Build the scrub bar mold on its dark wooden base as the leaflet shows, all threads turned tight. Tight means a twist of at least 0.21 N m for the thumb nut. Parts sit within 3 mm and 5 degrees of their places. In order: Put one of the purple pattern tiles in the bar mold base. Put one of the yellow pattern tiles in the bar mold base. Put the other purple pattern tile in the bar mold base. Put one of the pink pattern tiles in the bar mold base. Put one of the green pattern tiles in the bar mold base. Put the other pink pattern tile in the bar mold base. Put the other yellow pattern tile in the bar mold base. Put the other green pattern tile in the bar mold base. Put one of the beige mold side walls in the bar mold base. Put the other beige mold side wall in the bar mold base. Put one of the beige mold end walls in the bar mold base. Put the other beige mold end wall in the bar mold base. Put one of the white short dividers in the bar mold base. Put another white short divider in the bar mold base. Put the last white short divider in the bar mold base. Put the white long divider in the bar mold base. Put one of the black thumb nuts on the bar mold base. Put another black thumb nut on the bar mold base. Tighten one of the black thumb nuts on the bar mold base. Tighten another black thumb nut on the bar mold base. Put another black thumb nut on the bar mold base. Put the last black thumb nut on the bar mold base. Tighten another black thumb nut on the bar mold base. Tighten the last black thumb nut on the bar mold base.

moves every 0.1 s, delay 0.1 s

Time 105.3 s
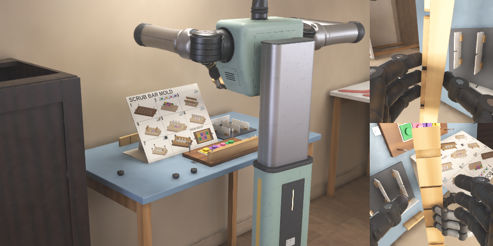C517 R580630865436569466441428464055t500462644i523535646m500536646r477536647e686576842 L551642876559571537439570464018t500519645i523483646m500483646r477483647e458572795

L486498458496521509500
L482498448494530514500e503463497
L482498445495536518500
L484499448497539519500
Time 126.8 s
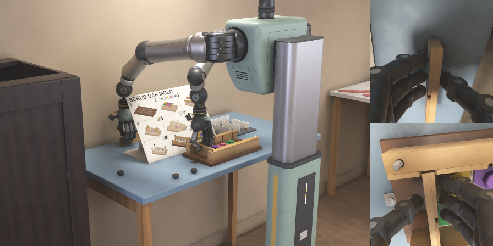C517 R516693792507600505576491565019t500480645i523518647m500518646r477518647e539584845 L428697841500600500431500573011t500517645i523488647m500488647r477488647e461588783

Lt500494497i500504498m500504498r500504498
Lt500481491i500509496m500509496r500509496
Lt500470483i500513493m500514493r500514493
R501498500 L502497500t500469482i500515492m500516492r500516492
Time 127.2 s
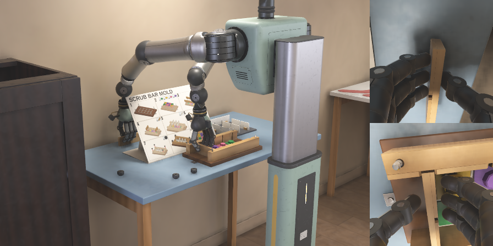C517 R516693792507600505576491565023t500478645i523520647m500519647r477520647e539584845 L428697840500600500431500573007t500516645i523491647m500491647r477491647e461588783

R501488500 L502487499i500516492m500517492r500517492
R503476502 L502474499500501500500i500517492
R508467510 L501459499500503500500
R515466521499500501500 L502447500500506500500
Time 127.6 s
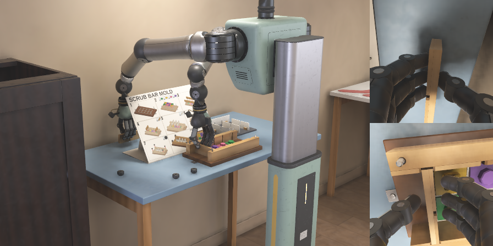C517 R517687793507600505576491565023t500478645i523520647m500519647r477520647e540578848 L427690841500600500432500574006t500514644i523491646m500491647r477491647e458581780

R524474538 L501439499499507500500
R531486549499500501500 L502438499499508500500
R532493555499500501500 L502437500499510500500
R531497557499500501500 L503437500499511500500
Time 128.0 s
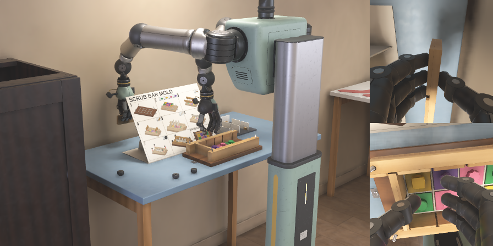C517 R527677810505600504576494565023t500478645i523520647m500519647r477520647e555571868 L427665841500600500441500581005t500514644i523491646m500491647r477491647e456564776

R527499558499499501500 L506437498499511500500
R523500558499499501500 L511439497499512500500
R517499561499500502500 L521442497499513500500e512460497
R512499562 L533449497499513500500e514458496
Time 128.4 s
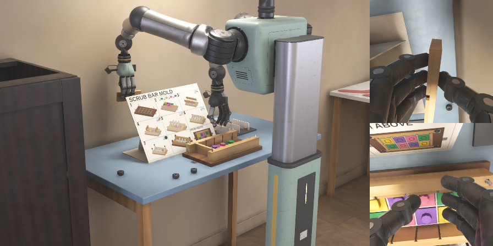C517 R538677835503600502575496565023t500478645i523520647m500520647r477520647e578568885 L430638840499600499456500590005t500514644i523491646m500491647r477491647e458547772

R507499564500500501500 L546460497499513501500e513464493
R503500563499500501500e540494514 L555473496498514501500e514469494
R501503561499500501500e532496510 L559485495498515500500e512477496
R500506556500500501500 L561493495499515500500e509485499
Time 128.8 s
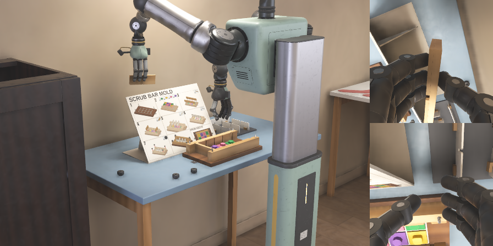C517 R541678863501600500576499565023t500478645i523520647m500520647r477520647e597566892 L451623839497600498476501597005t500514644i523491646m500491647r477491647e463532768

R499512537 L562498495499515500500
R499515517 L562499495499515500500
R500511505 L563499495499515500500
L563500495499515500500
